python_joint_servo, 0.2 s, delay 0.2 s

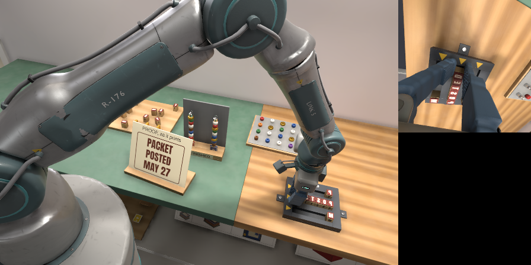R joints 71 55 91 14 30 23, 259 -576 34, 14 -3 -99, 95 -28 14, 19. Torso joints 294. Base. Camera -249 -298 686, 76 0 -65, 2 -100 2
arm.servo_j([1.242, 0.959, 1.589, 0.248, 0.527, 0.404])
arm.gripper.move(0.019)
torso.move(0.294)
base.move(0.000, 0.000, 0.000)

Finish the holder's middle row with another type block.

arm.servo_j([1.209, 0.995, 1.509, 0.058, 0.614, 0.603])
arm.gripper.move(0.015)
